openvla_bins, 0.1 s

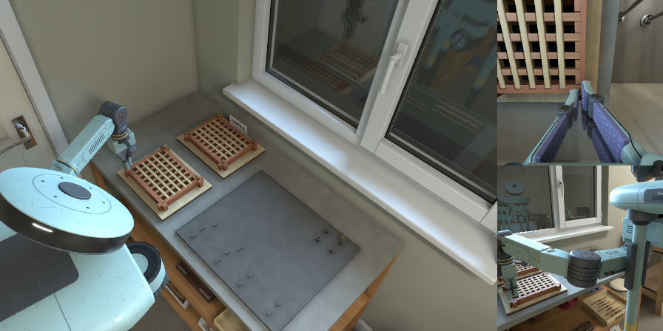R -458 -11 1551, -4 66 75, -72 50 -48, 3. Base. Camera 1250, 4 -66 -75

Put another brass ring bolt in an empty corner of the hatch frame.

128 129 129 128 128 128 0 128 128 128
